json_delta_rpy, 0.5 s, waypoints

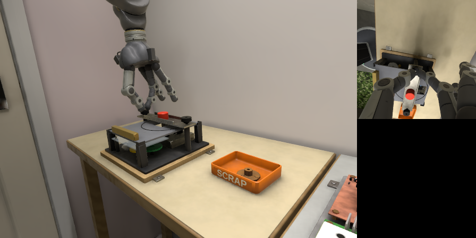R 591 65 922, -1 -3 -100, 100 -8 -1, 3, tips 0 -14 175, 30 110 169, 0 12 178, -30 106 171. Camera 138 -383 1028, 79 56 -25, 57 -82 -7

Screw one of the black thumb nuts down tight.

{"arm": {"position": {"x": -2.3, "y": -3.5, "z": -1.3}, "rotation": {"roll": 0.1, "pitch": -2.2, "yaw": -61.1}, "grip": 0.00, "thumb": {"thumb_x": 0.0, "thumb_y": 3.7, "thumb_z": -1.2}, "index": {"index_x": 0.0, "index_y": -2.3, "index_z": 1.5}, "middle": {"middle_x": 0.0, "middle_y": -8.6, "middle_z": -3.5}, "ring": {"ring_x": 0.0, "ring_y": -8.0, "ring_z": 4.1}}}
